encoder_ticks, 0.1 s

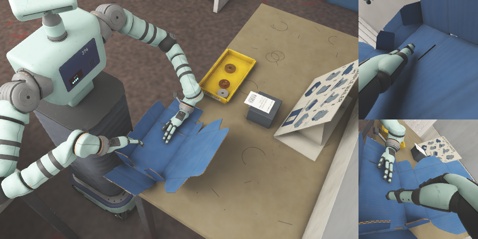R joints 30 66 -31 138 78 -63 34, 365 -141 1047, 13 17 -98, 60 77 21, 56, tips 54 28 99, 18 93 103, 4 101 103. L joints 31 43 -45 89 120 -63 -49, 408 108 864, -6 -31 -95, -9 95 -30, 25, tips 46 -87 62, 23 -120 81, 4 -130 84. Torso joints 329. Base. Camera 816 -519 2063, -29 48 -83, 85 52 0
2391,2804,1692,3616,2939,1326,2436,56,54,28,99,18,93,103,4,101,103,2406,2537,1539,3055,3410,1331,1494,25,46,-87,62,23,-120,81,4,-130,84,329,0,0,2048

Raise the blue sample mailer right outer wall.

2393,2803,1691,3614,2941,1325,2436,81,18,-10,104,18,89,105,3,90,106,2419,2538,1514,3051,3378,1330,1526,11,46,-87,62,23,-117,85,3,-98,107,328,0,0,2048
